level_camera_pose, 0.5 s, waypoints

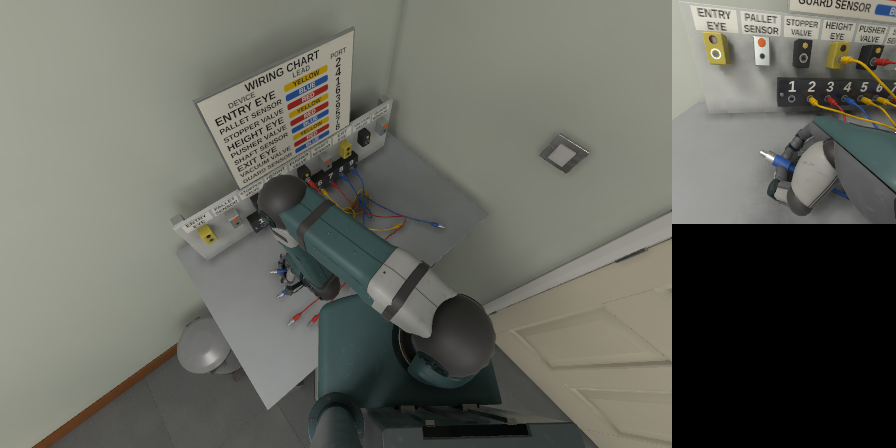R -187 930 316, -62 78 -8, -20 -5 98, 3, tips 18 33 106, 19 58 107, 6 44 70. Camera 941, 0 88 47, 100 0 0
R453733329438578492480495598003t500500500i500500500m500500500

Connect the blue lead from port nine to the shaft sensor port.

R453730329438578492480495598000t500504498i500496498m500500496
